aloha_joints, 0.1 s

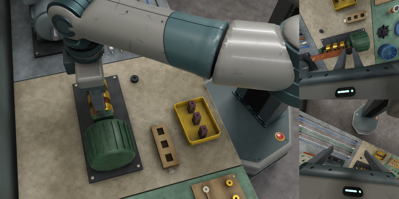R joints 125 64 -80 138 -48 104 -99, 323 -301 398, 0 0 -100, 0 100 0, 128. L joints 97 10 -98 67 -81 86 -145, 714 18 191, 0 0 -100, 36 93 0, 25. Torso joints 729. Camera 809 380 763, -29 -45 -85, -85 52 2
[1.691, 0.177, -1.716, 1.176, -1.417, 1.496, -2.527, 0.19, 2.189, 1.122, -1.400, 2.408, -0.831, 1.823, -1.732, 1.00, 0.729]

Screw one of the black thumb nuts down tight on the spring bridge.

[1.690, 0.177, -1.714, 1.177, -1.418, 1.498, -2.562, 0.00, 2.190, 1.122, -1.400, 2.408, -0.830, 1.823, -1.731, 1.00, 0.729]
